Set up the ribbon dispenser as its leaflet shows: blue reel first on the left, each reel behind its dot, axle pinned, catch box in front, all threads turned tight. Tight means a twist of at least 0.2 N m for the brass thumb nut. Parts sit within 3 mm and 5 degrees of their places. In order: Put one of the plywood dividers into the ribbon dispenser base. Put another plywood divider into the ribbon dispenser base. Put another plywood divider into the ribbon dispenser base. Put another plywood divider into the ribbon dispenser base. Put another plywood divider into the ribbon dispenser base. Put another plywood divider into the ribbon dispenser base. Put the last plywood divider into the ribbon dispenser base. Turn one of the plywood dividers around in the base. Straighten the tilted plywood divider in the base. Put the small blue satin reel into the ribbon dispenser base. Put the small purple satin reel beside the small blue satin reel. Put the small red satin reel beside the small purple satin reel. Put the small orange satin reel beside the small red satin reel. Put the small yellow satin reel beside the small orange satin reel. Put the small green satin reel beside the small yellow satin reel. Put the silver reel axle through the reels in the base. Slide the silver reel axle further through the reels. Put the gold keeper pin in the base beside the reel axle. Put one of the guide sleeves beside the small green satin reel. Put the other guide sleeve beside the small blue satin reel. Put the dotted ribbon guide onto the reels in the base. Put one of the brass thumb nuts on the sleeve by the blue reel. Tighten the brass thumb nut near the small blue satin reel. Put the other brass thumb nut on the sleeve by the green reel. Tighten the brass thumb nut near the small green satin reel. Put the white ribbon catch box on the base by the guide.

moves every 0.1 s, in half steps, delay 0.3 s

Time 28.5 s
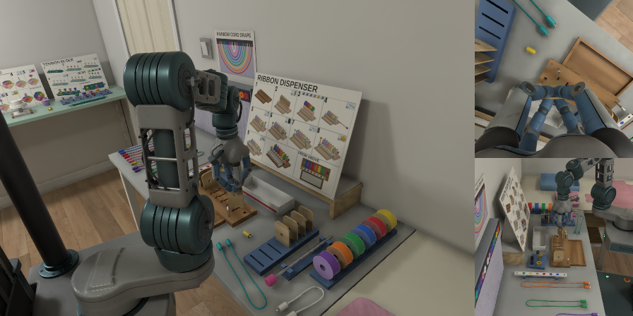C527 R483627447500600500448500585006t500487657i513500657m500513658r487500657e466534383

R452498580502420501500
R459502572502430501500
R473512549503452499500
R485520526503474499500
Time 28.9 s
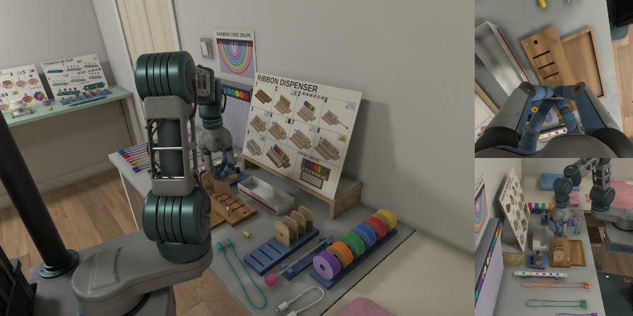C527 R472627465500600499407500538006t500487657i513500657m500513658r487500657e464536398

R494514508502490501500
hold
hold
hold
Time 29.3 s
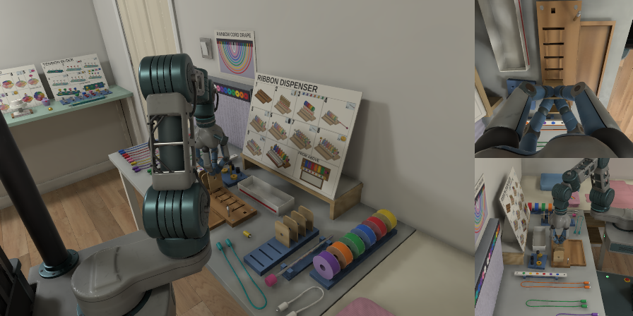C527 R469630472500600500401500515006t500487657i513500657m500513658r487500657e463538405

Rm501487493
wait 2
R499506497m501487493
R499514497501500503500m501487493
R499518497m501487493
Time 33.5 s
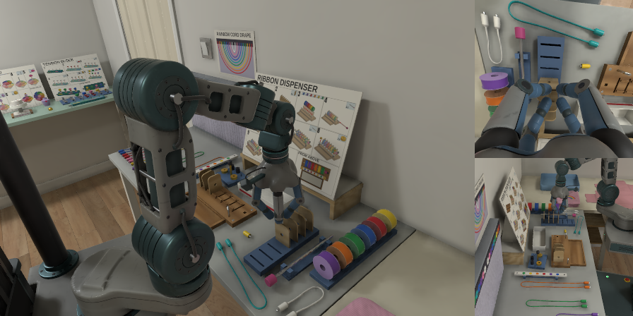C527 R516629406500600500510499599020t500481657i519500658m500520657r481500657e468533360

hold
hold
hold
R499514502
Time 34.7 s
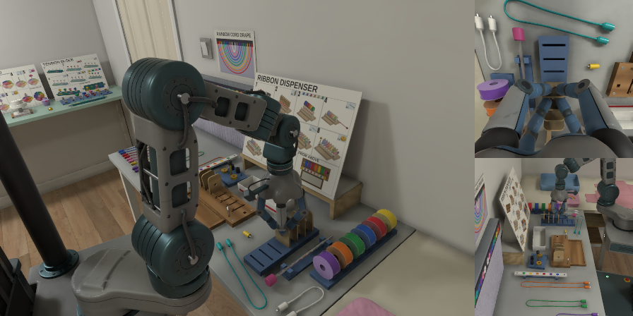C527 R517635405500600500513500599020t500481657i519500658m500520657r481500657e471534362

Rt500504500i495500500m500496500
Rt500504500i494500500m500496500r505500500
Rt500504500i494500500m500496500r501500500
Rt500499500i499500499m500496500
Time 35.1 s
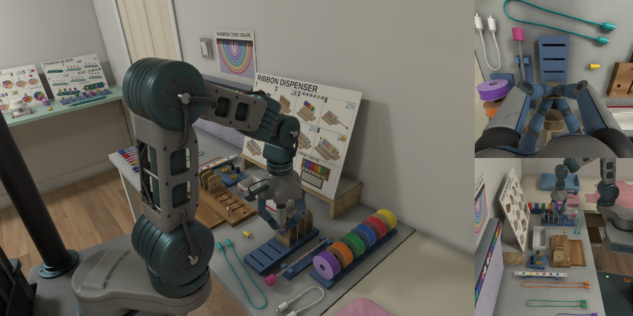C527 R517635405500600500513500599013t500485657i515500658m500517657r485500657e471534362

Rt500502498i496500497m500497498r505500497
Rt500505497i491500495m500492496r510500495
Rt500508496i486500493m500489493r514500493
Ri487500493
Rr512500494
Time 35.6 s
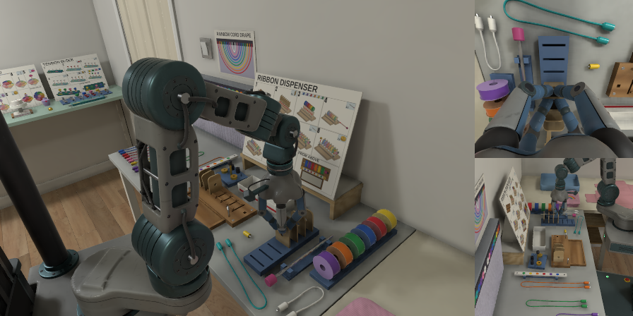C527 R517635405500600500513500599008t500487656i513500657m500514657r487500657e471534362

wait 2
R500478500
R498458506500498500500
R480460528500480500500
R459478557500458500500
R441490584500440500500
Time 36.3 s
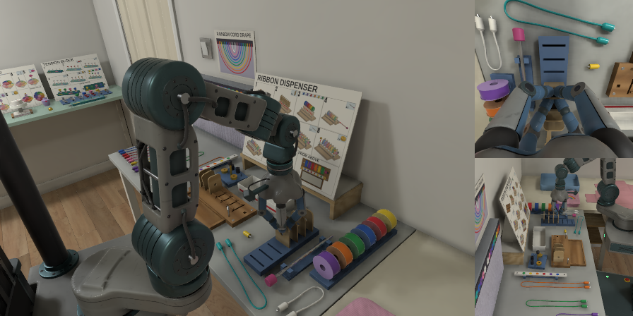C527 R517632405500600500512500599007t500487656i512500657m500513656r487500657e469533361

R431496599500430500500
R426498606500424500500
R423498607500422500500
R422498609500420500500
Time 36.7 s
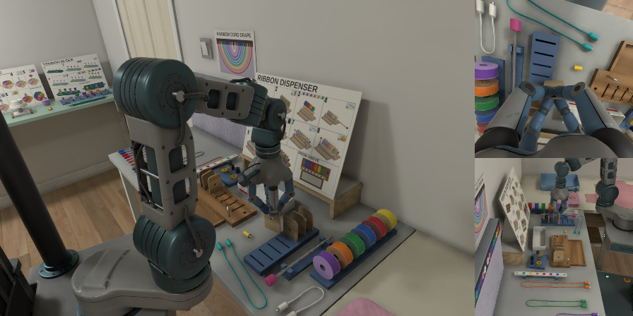C527 R507628418500600500480500598007t500487656i512500657m500513656r487500657e468533366

R422498609500420500500
R423498607500422500500
R426498601502426501500
R435498590502434501500
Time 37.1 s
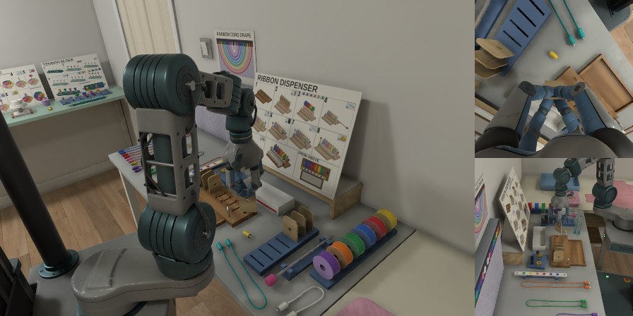C527 R491627441500600500430500571007t500487656i512500657m500513656r487500657e468534381

R448500574502446501500
R466510551502464501500
R482518527502480501500
R494514510
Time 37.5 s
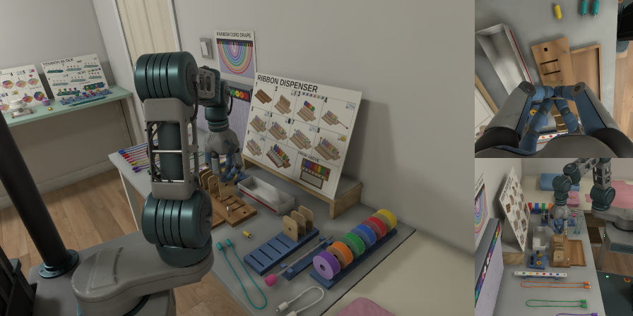C527 R477627461500600500404500527007t500487656i512500657m500513656r487500657e465536396

R497506501
hold
hold
hold
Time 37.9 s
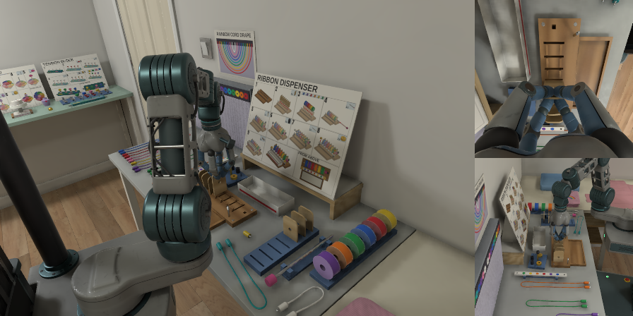C527 R473630466500600500401500514007t500487656i512500657m500513656r487500657e465537400

R501506498500504500500
R501512498502506501500
R501516498
R501518498
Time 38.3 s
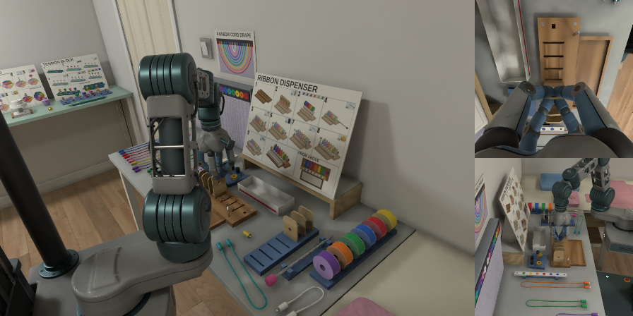C527 R473630466499600500401499515007t500487656i512500657m500513656r487500657e465537399

R500520500
R500520500
R500516500
hold
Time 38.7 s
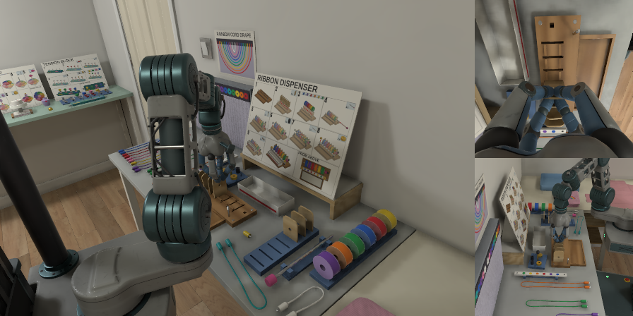C527 R473633466499600501401499517007t500487656i512500657m500513656r487500657e465538400

hold
Rt500504498i491499496m500494497r509499496
Rt500501499i497500498m500498499r503500498
Rt500499500i501500500m500501500r499500500
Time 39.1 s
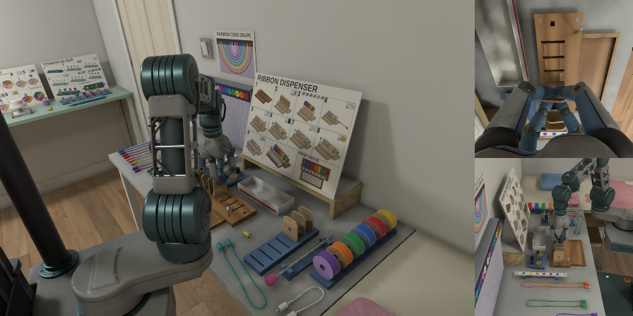C527 R473635466499600501401499517007t500487656i512500657m500513656r487500657e465538401

Rt500497500i503500500m500503500r497500500
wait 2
R500498500t500498500i502500500m500502500r498500500
R501478498
R502460496500502500500
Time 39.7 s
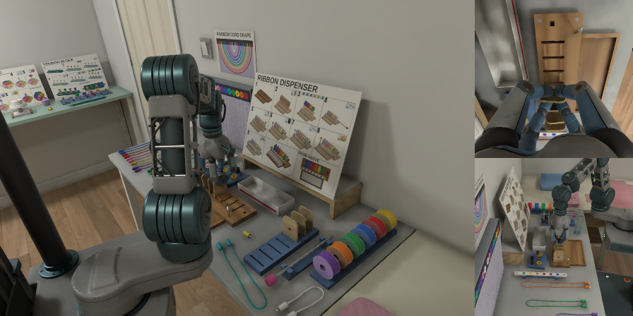C527 R473635466499600501401499517013t500484656i515500657m500516656r484500657e465538401

R517458481500514500500i503500500r498500500
R536470461500532500500t500499501m500501501r498500500
R560486434498552499500t500498501
R575496414498566499500m500501501
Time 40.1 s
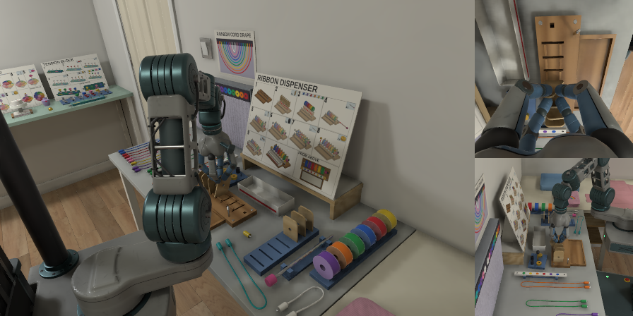C527 R473630465499600501402499518016t500483656i516500657m500518656r483500657e465537397

R583502404499574502500i501500500
R587504400499576502500m500501500e518496430
R590504399497578501500e516498435
R587502400498578499500e511498442
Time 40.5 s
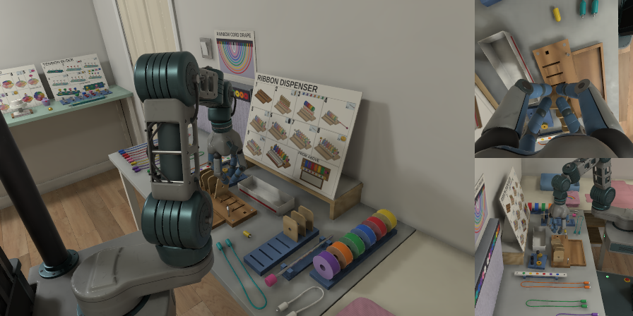C527 R486627451500600501417500555019t500481657i519500657m500519657r481500657e468534384

R586502402498576499500
R583504404500574500500
R575504414500566500500
R562502428498556499500
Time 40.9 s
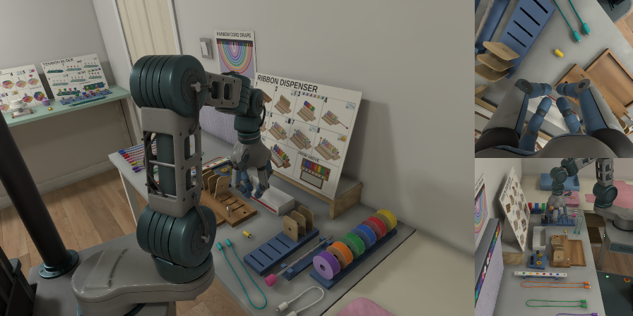C527 R505628430500600501459499591020t500481657i519500657m500520657r481500657e471534371

R547500448498540499500
R532500464498528499500
R517500481500514500500
hold
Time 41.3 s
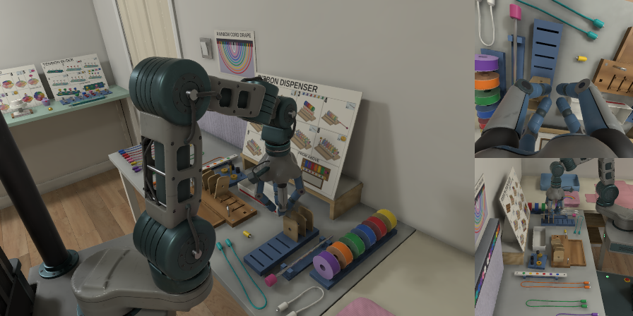C527 R520629413500600500504500600020t500481657i519500657m500520657r481500657e473534366

hold
hold
hold
R499514502
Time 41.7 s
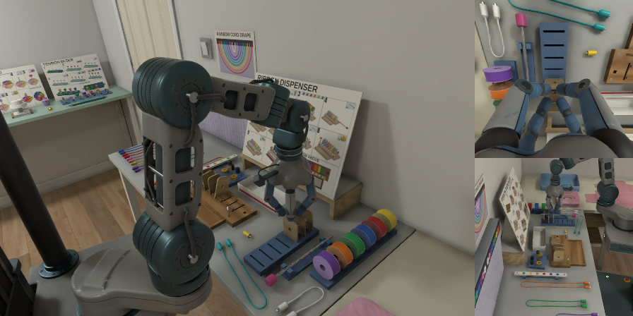C527 R523629409500600500513500599020t500481657i519500657m500520657r481500657e473534365

R499528502
R499532502
R500528500
R498516499
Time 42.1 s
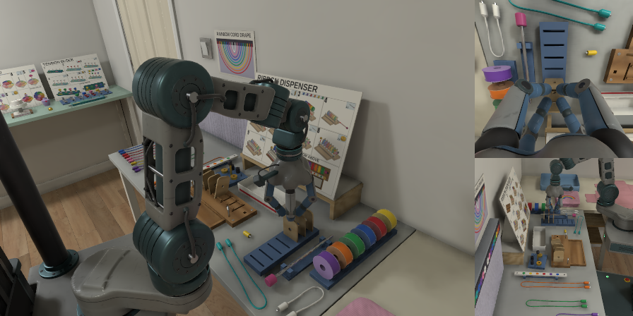C527 R523630410500600500513500599020t500481657i519500657m500520657r481500657e474534366

hold
hold
R500500500t500505500i495500500m500496500r504500500
hold
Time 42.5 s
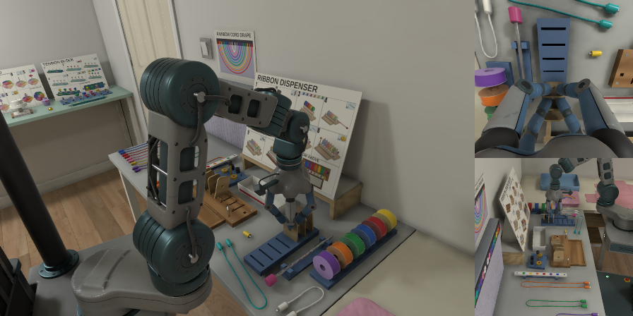C527 R523635410500600500513500599020t500481657i519500657m500520657r481500657e475535367

Rt500505500m500496500r504500500
Rt500505500i495500500m500496500r505500500
Rt500501500i495500500m500496500r502500500
Ri498500500m500500501r499500500
